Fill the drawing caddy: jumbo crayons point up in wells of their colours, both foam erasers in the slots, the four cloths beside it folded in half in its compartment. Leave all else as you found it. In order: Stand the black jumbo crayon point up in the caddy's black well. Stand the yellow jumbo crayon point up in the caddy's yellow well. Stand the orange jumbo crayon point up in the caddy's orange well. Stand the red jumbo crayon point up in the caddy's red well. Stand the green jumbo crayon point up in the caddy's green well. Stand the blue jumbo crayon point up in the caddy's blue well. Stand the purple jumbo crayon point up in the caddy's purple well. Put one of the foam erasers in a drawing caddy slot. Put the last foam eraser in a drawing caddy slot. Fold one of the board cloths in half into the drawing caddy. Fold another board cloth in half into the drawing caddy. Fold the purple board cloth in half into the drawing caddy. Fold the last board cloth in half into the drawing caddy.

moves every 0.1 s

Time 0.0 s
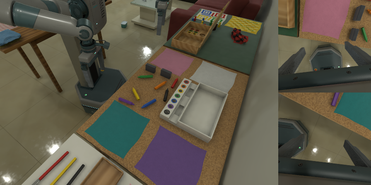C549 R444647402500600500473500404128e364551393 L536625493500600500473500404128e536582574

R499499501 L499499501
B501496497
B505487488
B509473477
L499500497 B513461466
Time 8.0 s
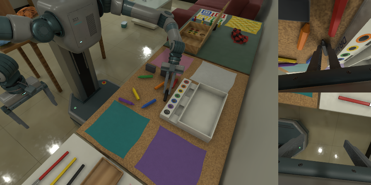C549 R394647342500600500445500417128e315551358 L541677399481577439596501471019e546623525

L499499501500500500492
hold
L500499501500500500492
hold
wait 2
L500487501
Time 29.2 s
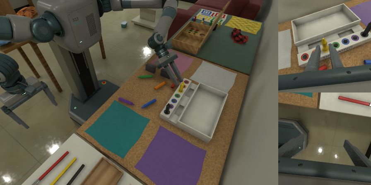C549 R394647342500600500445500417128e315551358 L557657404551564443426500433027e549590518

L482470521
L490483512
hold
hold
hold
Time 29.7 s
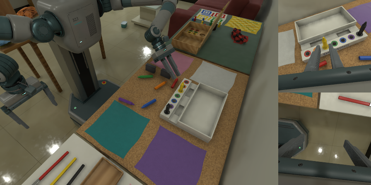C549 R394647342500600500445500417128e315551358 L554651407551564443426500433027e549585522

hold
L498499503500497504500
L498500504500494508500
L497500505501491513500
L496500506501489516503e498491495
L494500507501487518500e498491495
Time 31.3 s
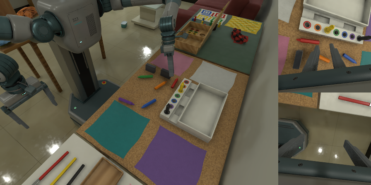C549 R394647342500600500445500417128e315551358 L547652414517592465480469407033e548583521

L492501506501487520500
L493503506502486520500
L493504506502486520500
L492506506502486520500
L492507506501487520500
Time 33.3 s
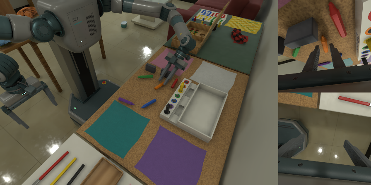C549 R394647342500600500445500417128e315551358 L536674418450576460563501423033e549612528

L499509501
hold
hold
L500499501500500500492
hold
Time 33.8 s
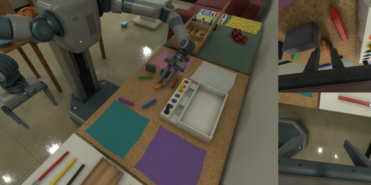C549 R394647342500600500445500417128e315551358 L536677418450577459563500423025e548613527

L500499501500500500492
hold
L499499501500500500492
L499499501
hold
hold
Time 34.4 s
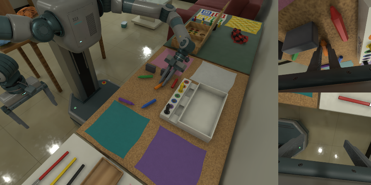C549 R394647342500600500445500417128e315551358 L536677418450577460563501423018e548613527

L500487501
L500475501499501499500
L503462501499503495500
L505458501499507490500
L507462501499510485500
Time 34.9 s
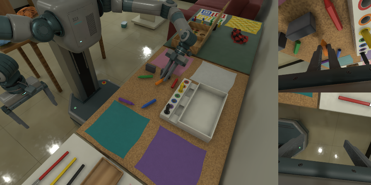C549 R394647342500600500445500417128e315551358 L537665418454580461560495420018e549607528

L508469500499512482500
L510475499498513481500
L510477499498514481500
L511477499498514481500e499472491
L510477500499514480500
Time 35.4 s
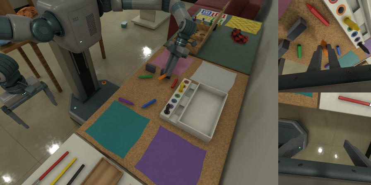C549 R394647342500600500445500417128e315551358 L541655417470589467539480410018e550595525

L511478499499513480500
L511479499499513480500
L512484499498513481500
L512489498498514481500
L513494497498514481500
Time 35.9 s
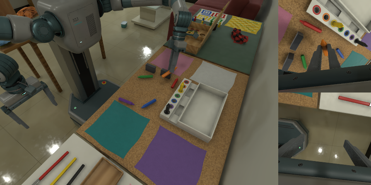C549 R394647342500600500445500417128e315551358 L546648416491595469513470406018e549586523

L514496497498513480500
L514497497498513480500
L514497497498513480500
L514496496498513480500
L514497496498513481500
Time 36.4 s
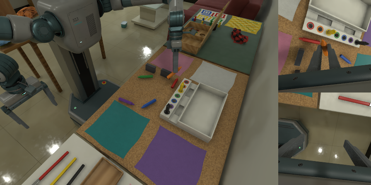C549 R394647342500600500445500417128e315551358 L552647414512593466485468406018e548582522

L514497496499513481500
L513497496498514481500
L513498496498514480500
L513499497498513480500
L513500496498513480500
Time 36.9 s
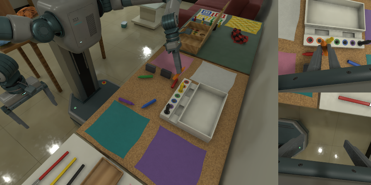C549 R394647342500600500445500417128e315551358 L558646412531586460459474413018e548581523

L513501496498513480500
L512501495498514481500e501503504
L512501495498514481500e501502505
L512500496498513481500
L512501496498513481500
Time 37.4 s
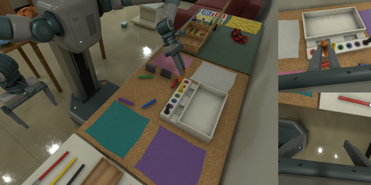C549 R394647342500600500445500417128e315551358 L564647410545574451437488424018e549582525

L511504496498512482500
L509509496499511483500
L506515497499508488500
L503518499
L501514501499502497500
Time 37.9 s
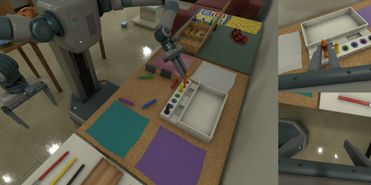C549 R394647342500600500445500417128e315551358 L567653408551565444426500432018e549587527

hold
hold
hold
hold
L500502500
L500505500
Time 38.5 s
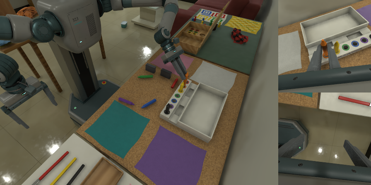C549 R394647342500600500445500417128e315551358 L567654408552564443426500433018e549589527

L500508500
L500510501
L500514501
L500516501
L500516501
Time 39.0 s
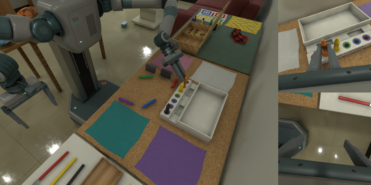C549 R394647342500600500445500417128e315551358 L567660408552564443426500433018e550593526

L500513501
L500508501
hold
hold
hold
L499499502500500500515
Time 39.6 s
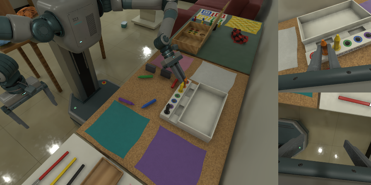C549 R394647342500600500445500417128e315551358 L567663408552564443426500433018e550596526

L499499502500500500509
hold
L500499501
L499498502
L495491507
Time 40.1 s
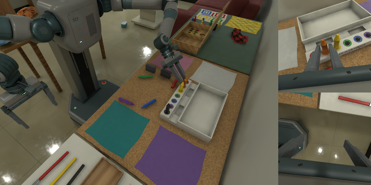C549 R394647342500600500445500417128e315551358 L567663408552564443426500433027e550595526

L489482513
L482469522
L477463526
L482470522
hold
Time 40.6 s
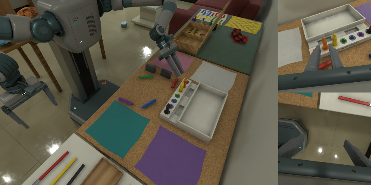C549 R394647342500600500445500417128e315551358 L560652416552564443426500433027e550589533

hold
hold
hold
hold
L499499502500497504500e500494499
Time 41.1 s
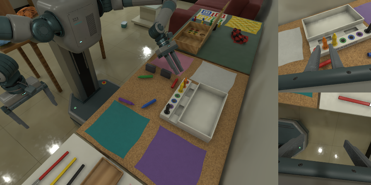C549 R394647342500600500445500417128e315551358 L559651416552564443426500433027e550588534

L500499503499494507500
L500500504499491512500
L501500505498488515500
L501500506498486517500
L500500506498485518500
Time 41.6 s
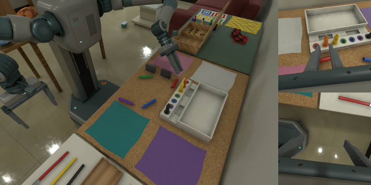C549 R394647342500600500445500417128e315551358 L560651418547573450439485422027e549586533

L500500506498485518500
L500500505498486518503
L500500506498486518500
L500500506498485518500
L500500506499485518500
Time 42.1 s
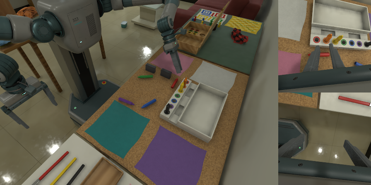C549 R394647342500600500445500417128e315551358 L560652420536582456463469412030e549586533

L500499505499485518500
L499499505498486518500
L499499505498486518500
L500499505498485518500
L500499505498485518500
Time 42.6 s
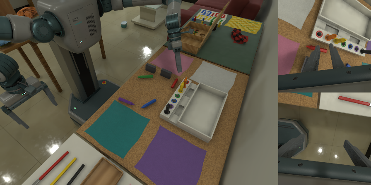C549 R394647342500600500445500417128e315551358 L560652421522589461493461408030e549587533

L499500504498485518500
L499501504498486518500
L499502504498486518500e500505503
L499504505498486518500
L499505504498485518500
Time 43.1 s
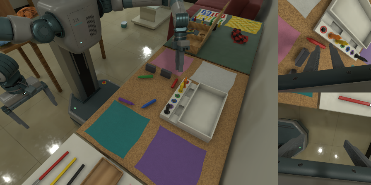C549 R394647342500600500445500417128e315552358 L559653423506592461523461411030e550590534

L499505504498485518500
L500506504498485518500
L500505504498486518500
L500506504498485518500
L499505503498485518500
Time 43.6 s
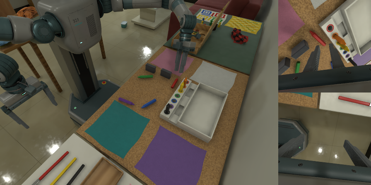C549 R394647342500600500445500417128e315552358 L559656424490590458552468420030e550595536

L499505503498485518500
L499505503498486518500
L500505503498486518500
L500504503497485518500
L500504503497485518500
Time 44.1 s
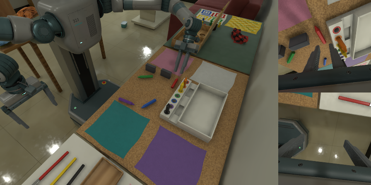C549 R394647342500600500445500417128e315552358 L559658425477584452574483435030e550600538

L500506503498485518500
L500511502498486517500
L499520500498487516500
L498532499499491511500
L498540499e497522497
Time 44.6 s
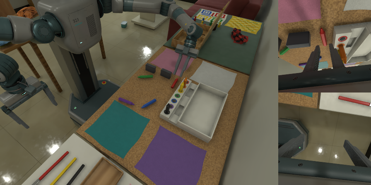C549 R394647342500600500445500417128e315552358 L559666425468577445587500450030e549608541

L497538498e497519495
L498531498e497515496
L498520499e499509495
Le499505498
hold
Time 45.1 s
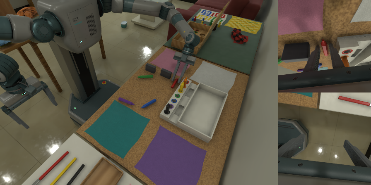C549 R394647342500600500445500417128e315551358 L559677424468577445587500450030e548614540

hold
hold
L500499501500500500492
hold
L500499501499500500492
hold
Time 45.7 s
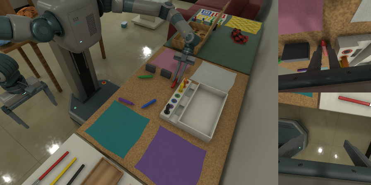C549 R394647342500600500445500417128e315551358 L559677424468577444587500450018e548614540

hold
L499499501500500500492
hold
hold
L500488501
L500476501
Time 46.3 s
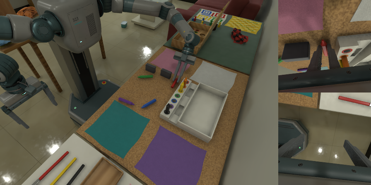C549 R394647342500600500445500417128e315551358 L559675424468577444587500450018e548614540

L501463501500503495500
L501458501501508491500
L502463501502511487500
L503470500502513484500
L503477500502514483500
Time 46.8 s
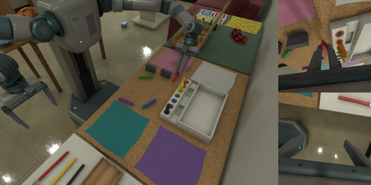C549 R394647342500600500445500417128e315551358 L560661424474582449579488440018e549605539

L504479501502514482500
L504480501503514482500
L504479501503514482500
L504479500503514483500
L504480500502514483500e500479491
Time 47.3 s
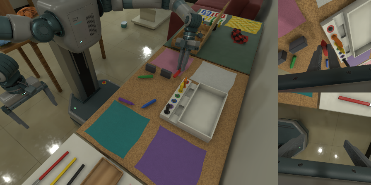C549 R394647342500600500445500417128e315551358 L562652424487589457559473424018e550596536

L505481500502514482500e499478494
L505484501502514482500
L505488500502514482500
L505492500502514483500
L506495499502514482500
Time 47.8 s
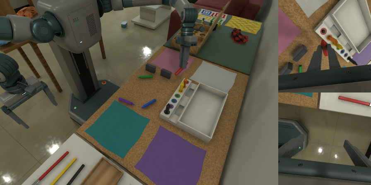C549 R394647342500600500445500417128e315551358 L564647423502592461534463413018e550588534

L506498499502514482500
L506498498502514482500
L505497498502514482500
L505497498503514482500
L505497499503514482500
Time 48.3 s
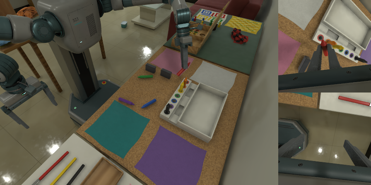C549 R394647342500600500445500417128e315551358 L566646422519591463504461408018e549585532

L505497499502514483500
L506497498502514483500
L506498498502514483500
L505499498502514482500
L505500498502514482500
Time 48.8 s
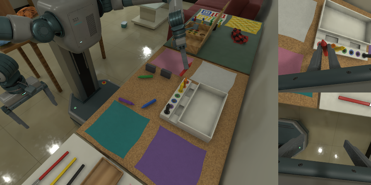C549 R394647342500600500445500417128e315551358 L569646421533586460475467409018e549584532

L505501498502514482500
L505501498502514482500
L505501497502514483500
L504501497502514483500
L504501497502514482500
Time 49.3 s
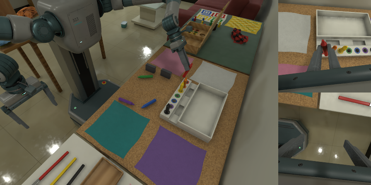C549 R394647342500600500445500417128e315551358 L571647419546577455450480416018e549584533

L504501497502515482500
L504501497502514482500
L504504498502513484500
L503509498501512485500
L502514499501508490500
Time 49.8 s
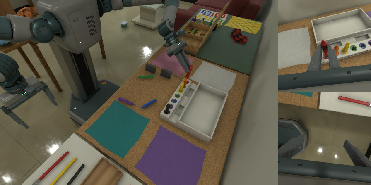C549 R394647342500600500445500417128e315551358 L573649417554566448432498427018e549587535

L501518500500505494500
L500514501
L500507501e500502497
Le500497499
hold
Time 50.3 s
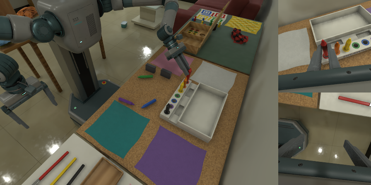C549 R394647342500600500445500417128e315551358 L573654417554564446430500429018e550590535

hold
hold
L500502501
L500505501
L500508501
L500510501
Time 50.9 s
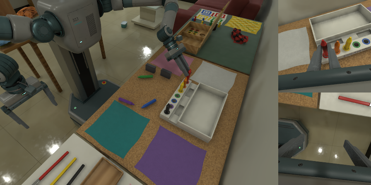C549 R394647342500600500445500417128e315551358 L573656417554564446430500429018e550591535

L500514501
L500516501
L500516501
L499513502
L499508502
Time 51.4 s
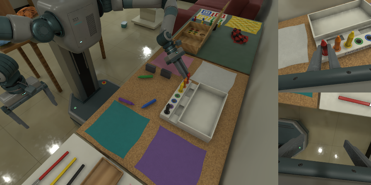C549 R394647342500600500445500417128e315551358 L573662417554564446430500429018e550595535

hold
hold
hold
hold
L500499501500500500514
L500499501500500500509
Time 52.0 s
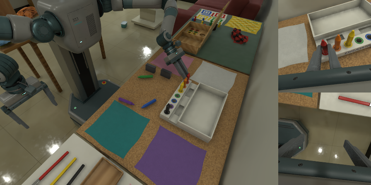C549 R394647342500600500445500417128e315551358 L573663417554564446430500429032e550596535

hold
hold
L497495504
L491487510
L484475517
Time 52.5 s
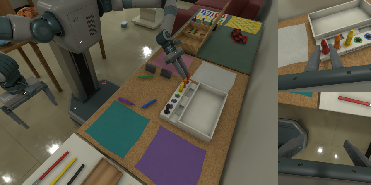C549 R394647342500600500445500417128e315551358 L572661419554564446430500429027e550595535

L477464524
L478465523
L485478516
L493491508
hold
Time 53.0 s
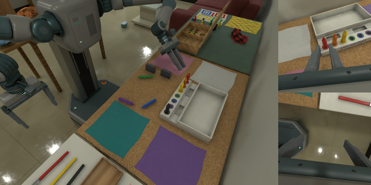C549 R394647342500600500445500417128e315551358 L565651425554564446430500429027e549589542

hold
hold
L500498504500496502503
L500498507500492505507
L500498511499487508500
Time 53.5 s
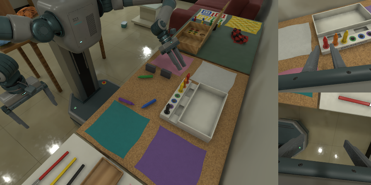C549 R394647342500600500445500417128e315551358 L565650427555566449434498425034e549589542

L500497515499483510505
L500497517499481512500
L499497518499480512504
L499498518499480512500e499492491
L498498518499480512504
